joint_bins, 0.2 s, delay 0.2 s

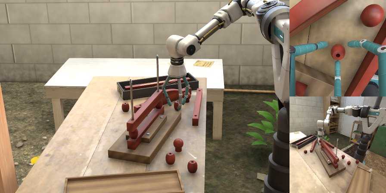R joints 73 91 -99 121 74 -65 -126, 378 -500 745, 0 0 -100, -94 35 0, 55, tips 0 -34 199, 30 17 199, -29 17 200. Torso joints 321. Base. Camera 494 1457 1612, 2 -92 -39, -100 0 -4

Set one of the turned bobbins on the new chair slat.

128 128 128 128 128 128 128 25 128 133 128 123 125 128 132 125 128 128 128 128 128
